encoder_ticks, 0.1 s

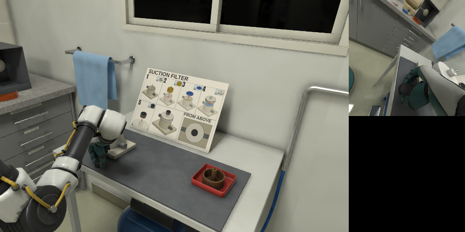R joints 8 21 104 48 -84 -43, 443 -250 27, 0 0 -100, 62 79 0, 28, tips 15 25 124, 23 68 125, 6 69 125, -10 40 63, -21 39 57. Torso joints 456. Base. Camera -234 -650 568, 89 17 -42, 20 -98 4
2138,2287,3229,2599,1093,1558,28,15,25,124,23,68,125,6,69,125,-10,40,63,-21,39,57,456,0,0,2048

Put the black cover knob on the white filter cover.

2167,2306,3254,2636,1039,1562,13,16,41,120,22,59,123,6,60,122,-10,40,61,-20,40,55,456,0,0,2048
